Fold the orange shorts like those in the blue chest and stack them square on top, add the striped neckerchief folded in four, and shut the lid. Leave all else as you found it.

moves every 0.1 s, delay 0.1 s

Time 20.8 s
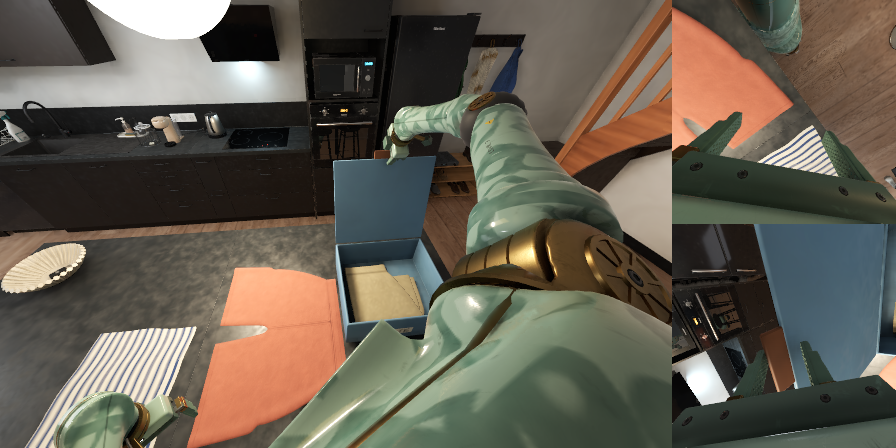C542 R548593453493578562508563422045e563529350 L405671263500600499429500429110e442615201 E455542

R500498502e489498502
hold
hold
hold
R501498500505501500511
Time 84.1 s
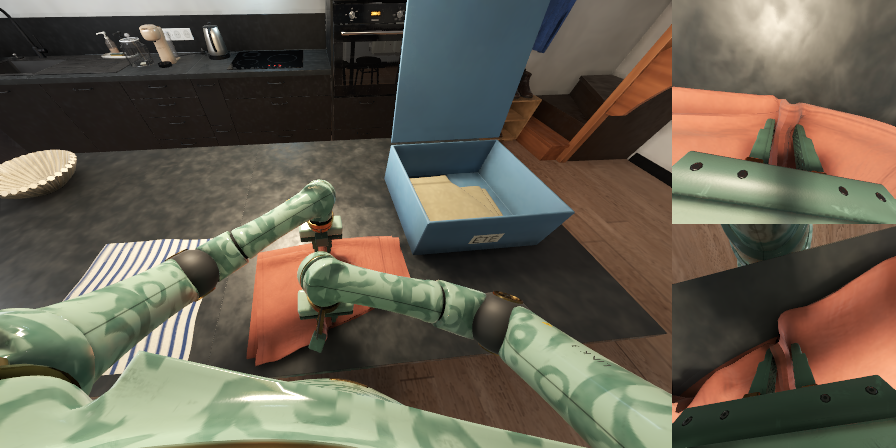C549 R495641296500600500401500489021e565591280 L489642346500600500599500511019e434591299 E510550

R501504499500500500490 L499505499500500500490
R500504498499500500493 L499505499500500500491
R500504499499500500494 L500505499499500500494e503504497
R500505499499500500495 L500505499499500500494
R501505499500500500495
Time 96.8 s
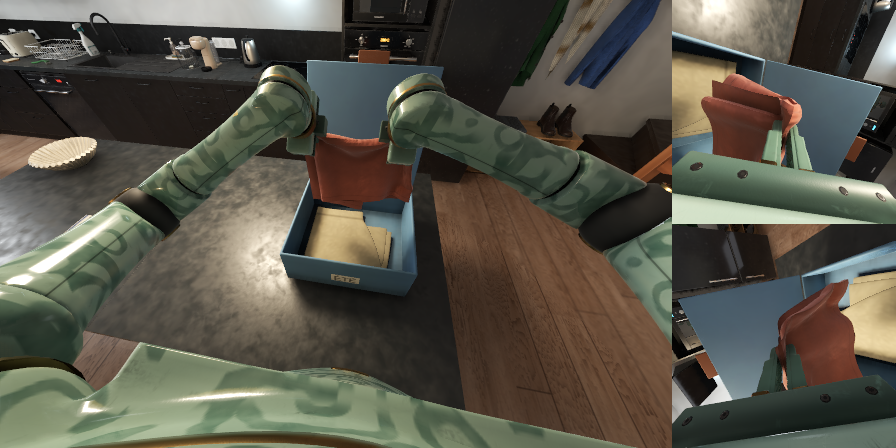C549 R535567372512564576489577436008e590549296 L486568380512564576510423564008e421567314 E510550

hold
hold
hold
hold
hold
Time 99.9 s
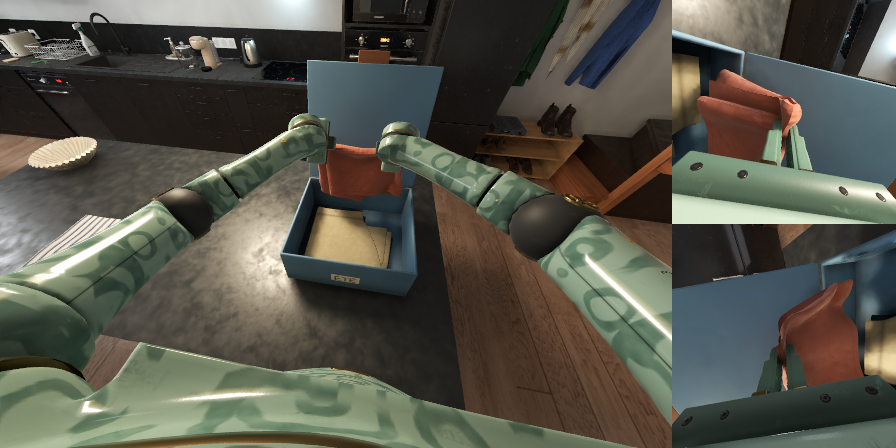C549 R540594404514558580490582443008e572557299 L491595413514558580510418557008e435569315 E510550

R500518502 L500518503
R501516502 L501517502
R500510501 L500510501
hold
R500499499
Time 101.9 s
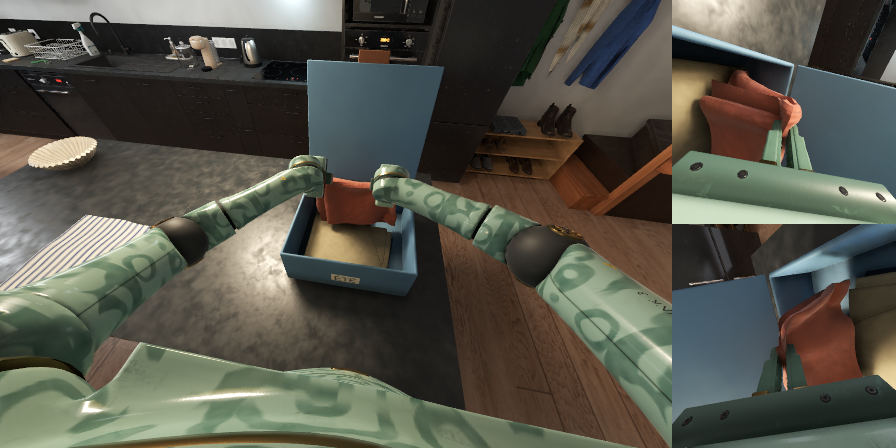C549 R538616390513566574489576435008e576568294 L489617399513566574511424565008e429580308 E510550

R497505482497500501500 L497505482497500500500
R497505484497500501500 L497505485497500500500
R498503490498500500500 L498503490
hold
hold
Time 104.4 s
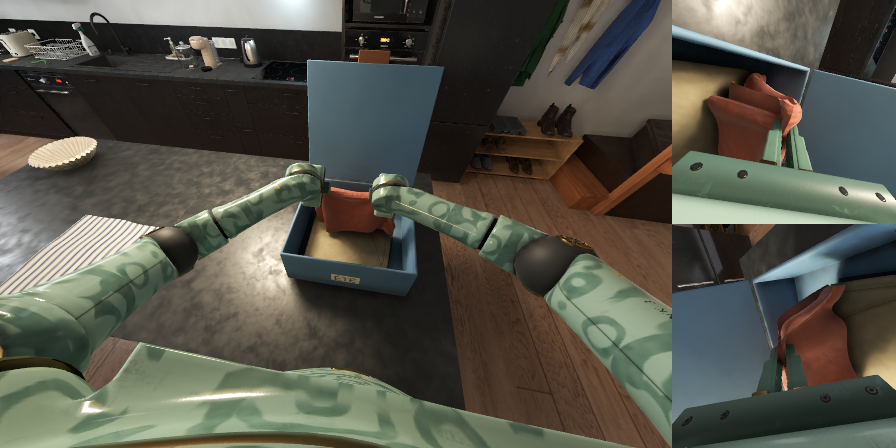C549 R536619383513569571488572432008e580570292 L487619391513569571512428568008e425583305 E510550

R503499515 L503499515502499500500
R504499515503500499500 L502499515502499500500
R503498514503500499500 L503498514503500499500
R502498513503499499500 L502498514503500499500
R503498514 L502499514503500499500
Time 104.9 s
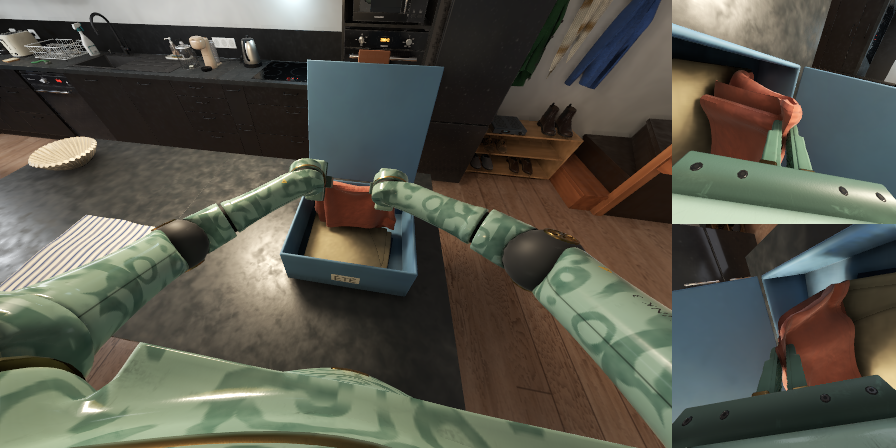C549 R538619391513566574488575435008e575569294 L489619399513566574511425565008e430581308 E510550

R503500513502500499500 L502499513
R502505507 L501505507502500500500
R499509499501500500500 L500509499501500500500
R498509492500500500500 L499509491499500500500
R498507487498500500500 L498506487498500500500e493502498
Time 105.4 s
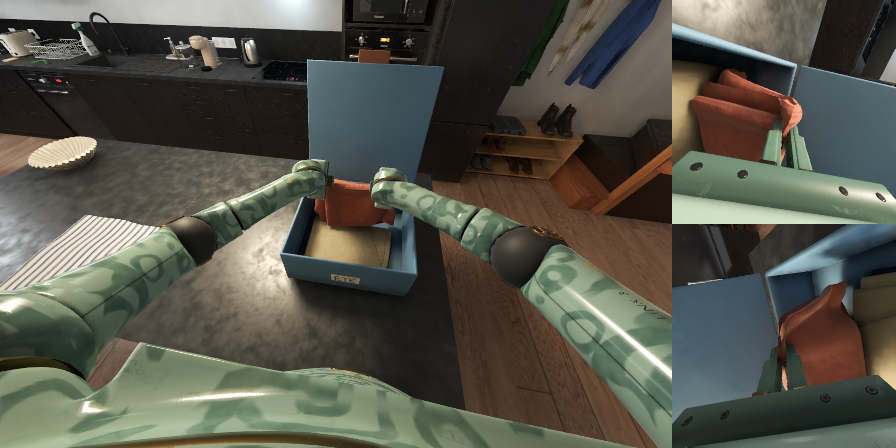C549 R538622394513565575489576436008e571569294 L489622403513565575511424564008e433580308 E510550

R498505486497500500500 L497505487497500500500
R498505487497500501500 L497505487497500500500
R497505487497500501500 L497506487497500501500
R498505486497500500500 L498506486497500501500
R498505486497500500500e507501498 L498505486497500500500
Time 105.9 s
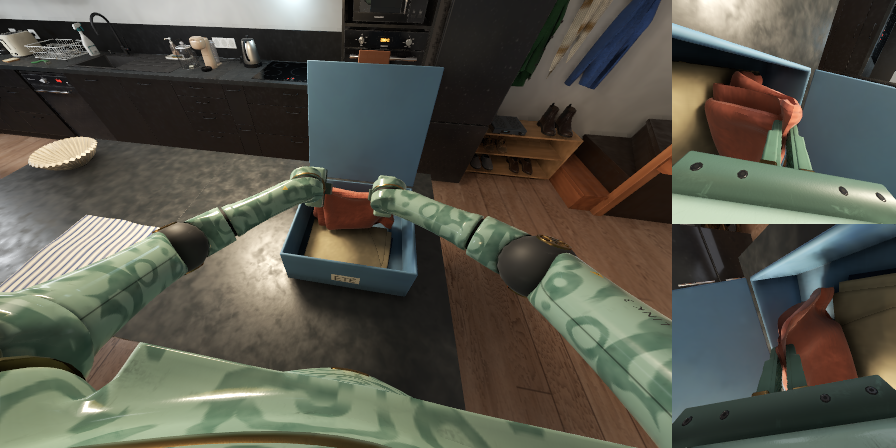C549 R537625388513568572488573433008e574571293 L488625397513568572512427567008e430582307 E510550

R498505486497500501500 L498505487497500500500
R498506487496500501500 L498506487497500501500
R498508488496499501500 L498507487496500501500
R498508488496499500500 L498507488496499501500
R497508488495500500500 L497508488496499500500
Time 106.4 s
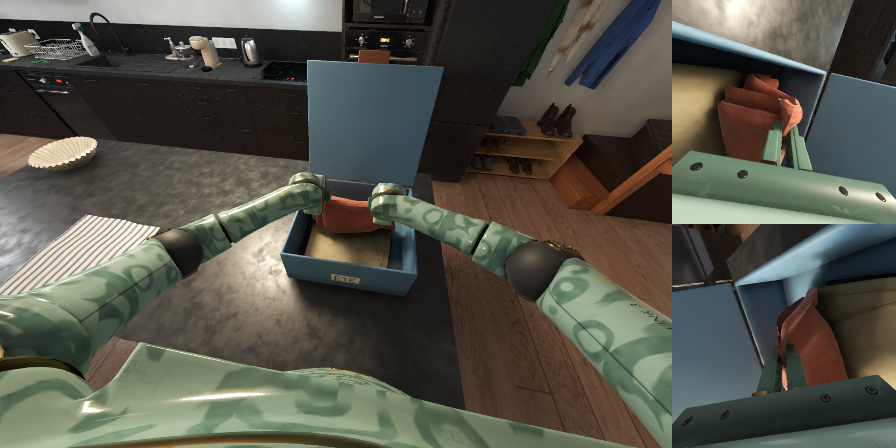C549 R536628382511573568488569429008e577573292 L487629390512573568513431572008e427584305 E510550

R498508488495500501500 L497508488495500500500
R497507488496500501500 L497508488495500501500
R498507487496500501500 L498507488496500501500
R498508488495500500500 L498508488496500501500
R498508488495500500500 L498508488496500501500
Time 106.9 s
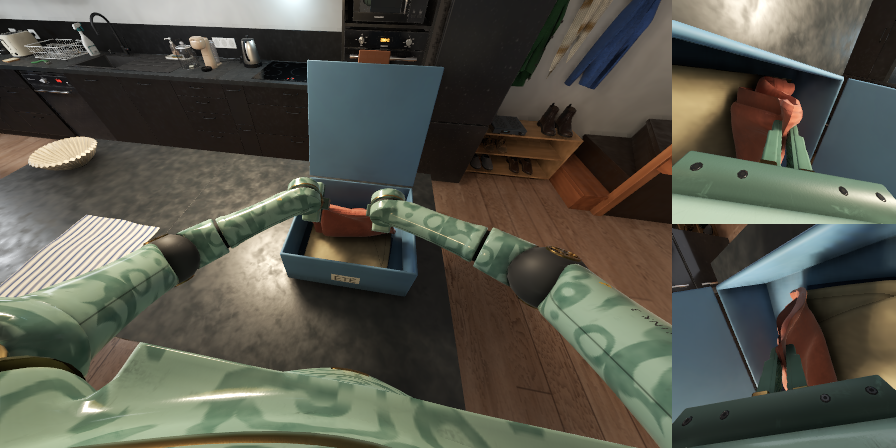C549 R535633375511579561487562423008e578575290 L486633383511578561513438577008e425586303 E510550

R497508488495500501500 L498508488495500501500
R498508487495500501500 L498508487495500501500
R498509486495500501500 L497509486495500501500
R498509486495500501500 L498509486494500501500
R497509486494500501500 L497509486494500501500
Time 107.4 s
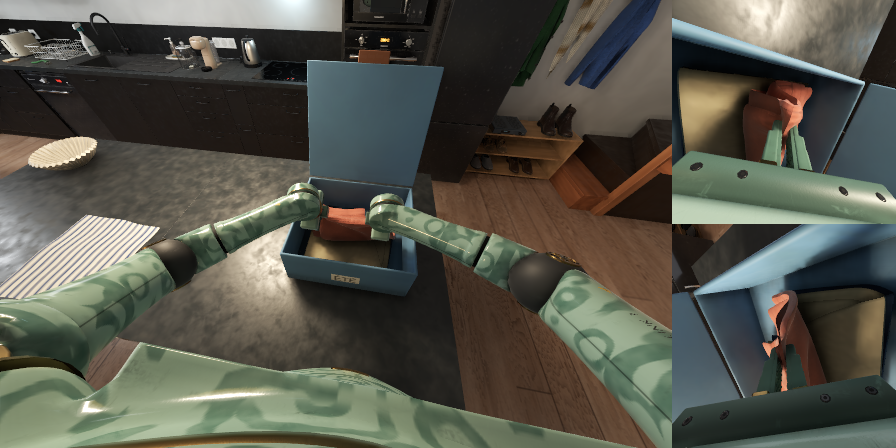C549 R534637369509583555486555418008e579577289 L485638377509583555514444582008e424587302 E510550

R497509486494500501500 L497509486494500501500
R498509487495500501500 L497509487495500501500
R499506491 L499505492
hold
R500499499499500500500 L500500499499500500500
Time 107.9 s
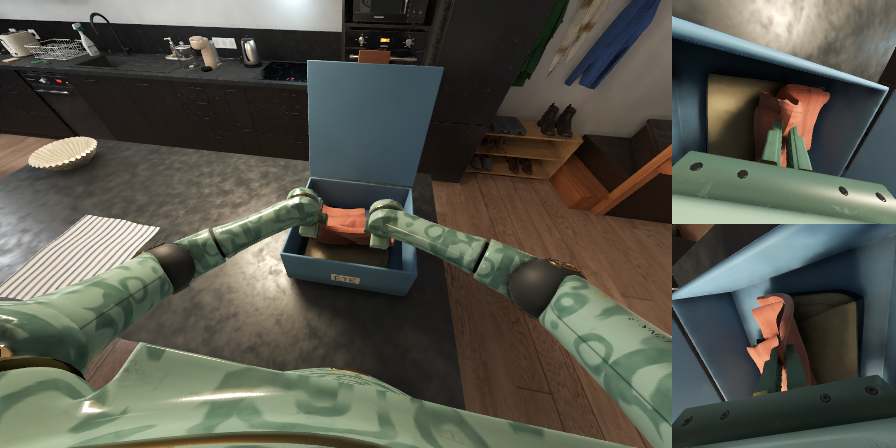C549 R533642363508587548485549414008e580579287 L484642372508587548515451586008e423588300 E510550

R500499500
hold
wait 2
R500500499 L499500499
R499503495498500500500 L499502496498500501500
R498506491496500501500 L498505491496500501500
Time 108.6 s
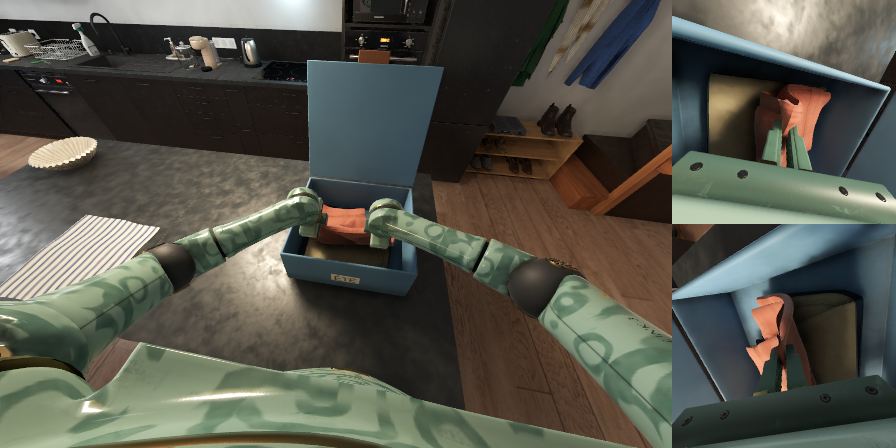C549 R533642363508588547485548414008e579579287 L484642371508588547515452586008e423588300 E510550

R498507489495500501500 L498507489495500501500
R498507489494500501500 L497508489494500501500
R498507489494500501500 L498508489494500501500
R498508489494500501500 L498508489494499501500
R498508489494500501500 L498508489494499501500
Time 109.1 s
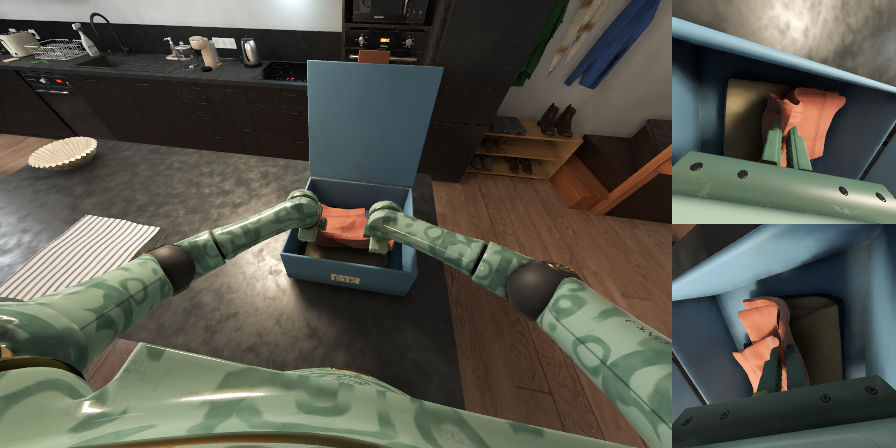C549 R532646358507592539484540410008e579580287 L483646366507592539516461590008e424589299 E510550

R498508490493500501500 L498508490493500501500
R498508490493500501500 L498508490493501502500
R498507491493500501500 L499507491493500501500
R499504494495500501500e499498502 L499504494
Re501497502 L500501498498500500500
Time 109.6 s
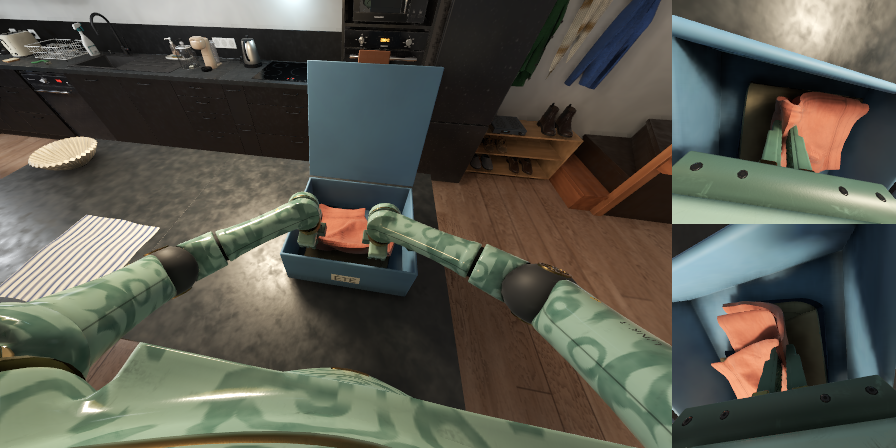C549 R531650353505596529484529406008e578581287 L482650362505596529516471594008e425589299 E510550

hold
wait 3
R501500500
L499500499
hold
hold
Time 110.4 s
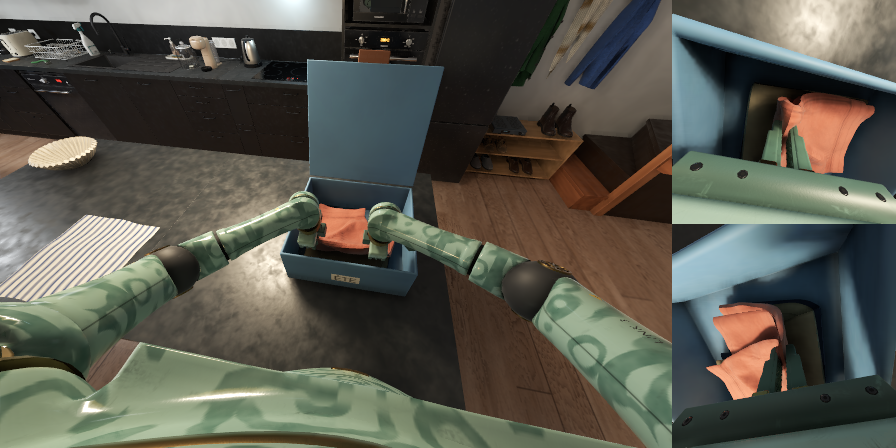C549 R531650353505596527484527405008e578580287 L482651361505596527516473595008e425589300 E510550

L500500500
hold
R500500500500500500528 L500499500500500500528
L500499499
R500499499
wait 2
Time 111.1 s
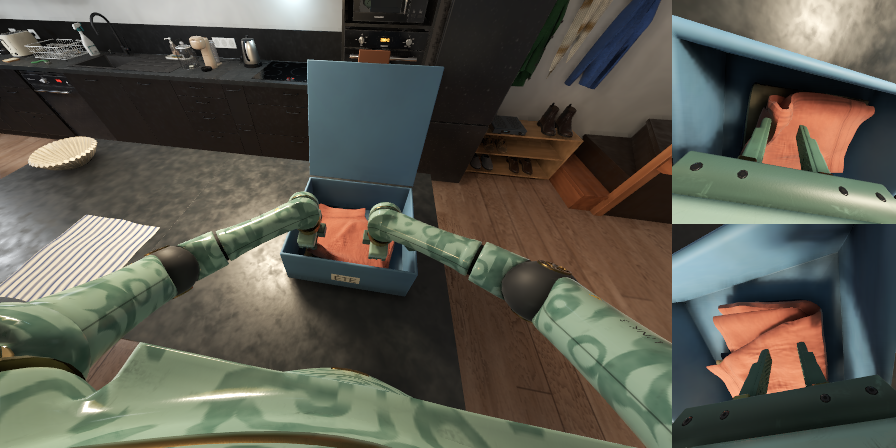C549 R531650353505596527484527405036e578580287 L482651361505596527516473595036e425589300 E510550

R500500497499500500500 L500500497499500501500
R499500494 L499500494
R498499491499500500500 L498499492499500500500
R498498491 L498498491
R498498491 L498498491
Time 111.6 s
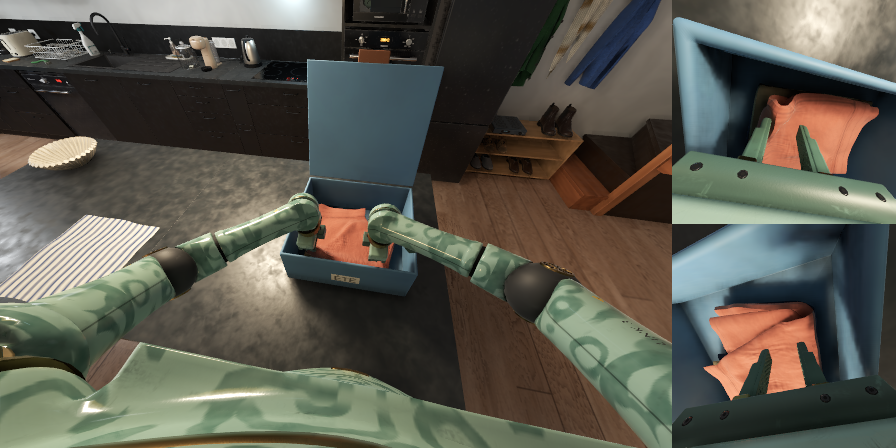C549 R531650350505596526484526405036e579580287 L482651359505597526516474595036e424589299 E510550

R498499491 L498499491
R499499491 L498499491
R499499492 L499499492
R499499495 L500499495
hold
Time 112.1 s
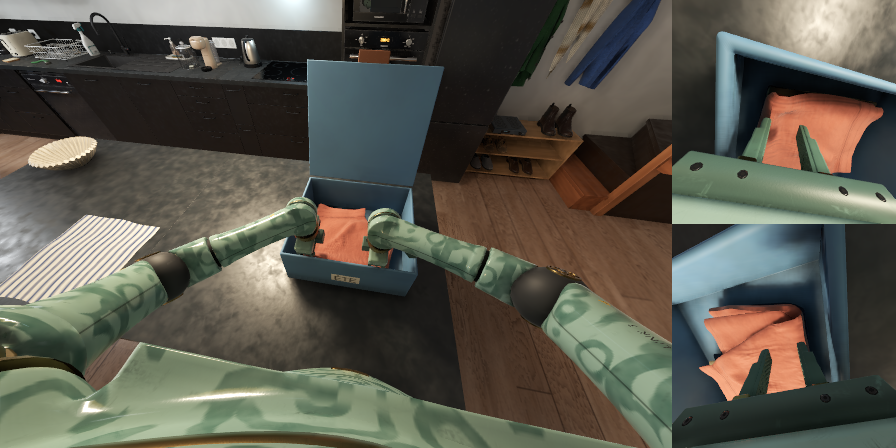C549 R530649346505596526484526405036e581581285 L481650354505597526517474595036e421590297 E510550

hold
hold
R500483500500500501520 L499482500500500500520
R501467500 L499465500
R502459501500500500500 L499457501
R502459500 L499458501
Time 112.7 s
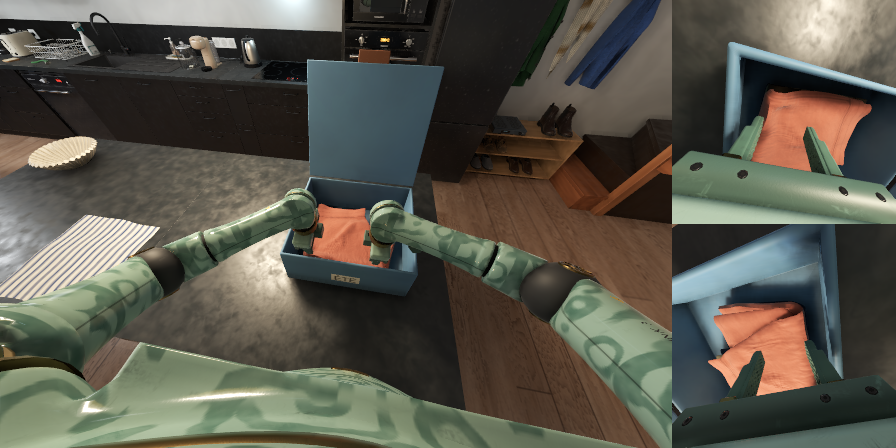C549 R531641346504596526483526405056e584579286 L481641354505596526516474595056e419588298 E510550

R508458498 L494457500
R515457495 L489456499
R519455493 L486455498
R519457493 L486457498
R512473495 L491473499
